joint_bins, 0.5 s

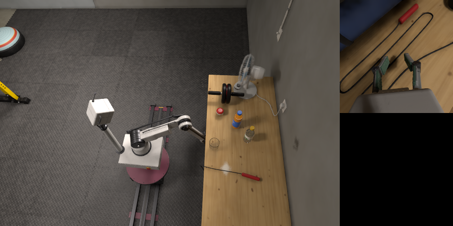R joints 73 74 153 -44 67 68, 114 -822 53, -50 -56 -66, -75 66 1, 46. Torso joints 20. Base. Camera -775 -568 2349, 50 14 -86, 13 -99 -9

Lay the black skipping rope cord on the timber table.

129 129 127 128 127 127 94 128 128 128 128
